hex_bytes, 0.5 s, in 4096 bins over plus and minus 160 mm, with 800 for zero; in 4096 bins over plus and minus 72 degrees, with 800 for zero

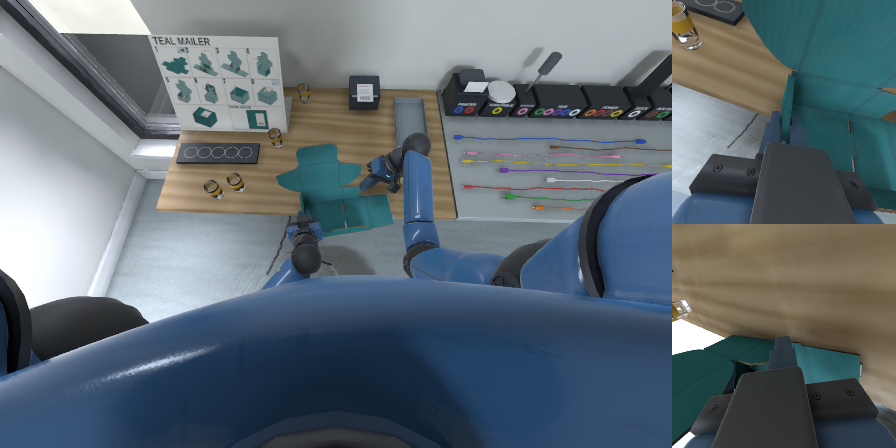R 95 739 436, -57 82 -6, 82 57 6, 0. L -102 731 322, -13 60 79, 99 0 16, 14. Base. Camera 1562, 0 93 37, 100 0 0

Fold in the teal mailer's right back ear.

8826E597790178B79FFFF800800800800800800E31800800800
